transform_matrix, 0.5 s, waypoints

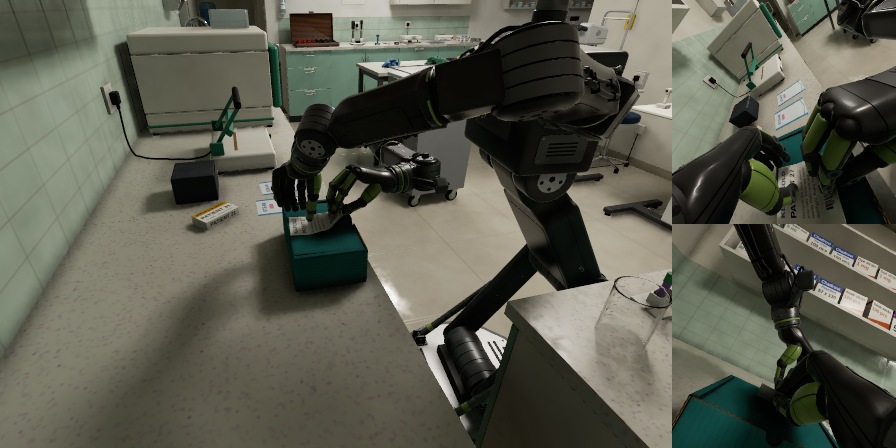R 479 160 107, 73 33 -60, 63 3 78, 0, tips 15 40 124, 20 51 125, 4 51 126, -12 49 120, -28 49 109. L 542 143 102, 2 -3 -100, -36 93 -4, 30, tips 15 -24 124, 21 -69 126, 4 -69 125, -12 -70 121, -27 -72 109. Base. Camera 556 831 464, -10 -86 -50, -99 11 0
right matrix: -0.276 0.629 0.727 0.479 0.943 0.031 0.332 0.160 0.186 0.777 -0.601 0.107; gripper: 0.000; thumb: 0.015 0.040 0.124; index: 0.020 0.051 0.125; middle: 0.004 0.051 0.126; ring: -0.012 0.049 0.120; little: -0.028 0.049 0.109
left matrix: -0.933 -0.358 0.017 0.542 -0.359 0.933 -0.033 0.143 -0.004 -0.037 -0.999 0.102; gripper: 0.030; thumb: 0.015 -0.024 0.124; index: 0.021 -0.069 0.126; middle: 0.004 -0.069 0.125; ring: -0.012 -0.070 0.121; little: -0.027 -0.072 0.109
base: 0.000 0.000 0.000

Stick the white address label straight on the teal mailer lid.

right matrix: -0.277 0.629 0.727 0.478 0.943 0.031 0.332 0.161 0.186 0.777 -0.602 0.107; thumb: 0.015 0.050 0.120; index: 0.020 0.044 0.123; middle: 0.004 0.046 0.123; little: -0.028 0.050 0.109
left matrix: -0.931 -0.364 0.019 0.535 -0.364 0.931 -0.029 0.140 -0.007 -0.034 -0.999 0.086; index: 0.021 -0.069 0.125; ring: -0.013 -0.070 0.122
